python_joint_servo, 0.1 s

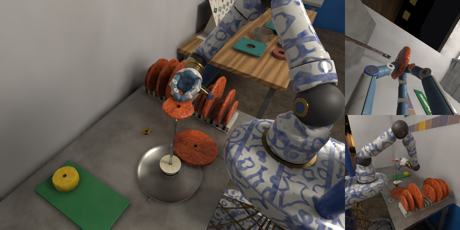R joints 45 53 34 115 48 87 -150, 383 123 349, -27 96 10, 3 -9 100, 5, tips 0 -18 146, 5 4 145, -5 4 145. Torso joints 591. Base. Camera 173 558 767, 33 -62 -71, -85 -53 7
arm.servo_j([0.778, 0.921, 0.587, 2.001, 0.837, 1.517, -2.614])
arm.gripper.move(0.005)
arm.move_thumb(0.000, -0.018, 0.146)
arm.move_index(0.005, 0.004, 0.145)
arm.move_middle(-0.005, 0.004, 0.145)
torso.move(0.591)
base.move(0.000, 0.000, 0.000)

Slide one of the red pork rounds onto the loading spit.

arm.servo_j([0.777, 0.925, 0.586, 1.998, 0.835, 1.516, -2.615])
arm.gripper.move(0.011)
arm.move_thumb(0.000, 0.001, 0.136)
arm.move_index(-0.017, -0.010, 0.127)
arm.move_middle(0.017, -0.010, 0.127)
